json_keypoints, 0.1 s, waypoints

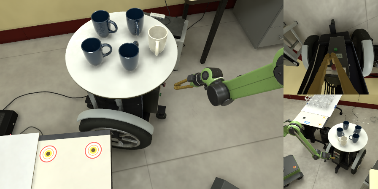R 761 -448 535, 58 4 -81, -37 90 -22, 0. Camera 546 218 1608, 29 -41 -86, -83 -55 -1
{"arm": {"points": [691.2, -453.0, 632.0, 764.8, -456.9, 536.8, 757.4, -438.9, 532.4]}}

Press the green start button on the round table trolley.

{"arm": {"points": [694.5, -456.2, 612.7, 769.5, -456.6, 518.5, 762.9, -437.7, 515.3]}}
